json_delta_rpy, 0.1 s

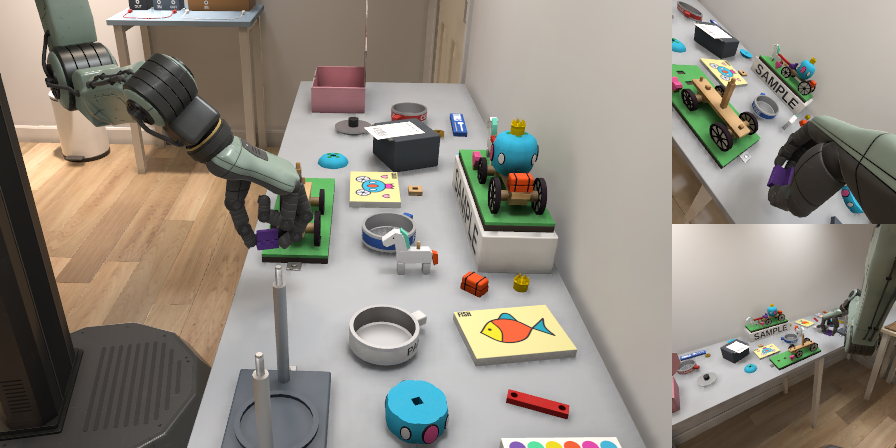R 421 -408 102, 0 -1 -100, 100 5 0, 28, tips 20 30 149, 31 76 150, 8 77 150, -14 50 70. Base. Camera 382 -1191 558, 15 86 -49, 98 -17 0

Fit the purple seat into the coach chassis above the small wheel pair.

{"arm": {"position": {"x": 7.1, "y": 20.1, "z": 11.4}, "rotation": {"roll": 0.1, "pitch": 0.0, "yaw": -0.9}, "grip": 0.11}}
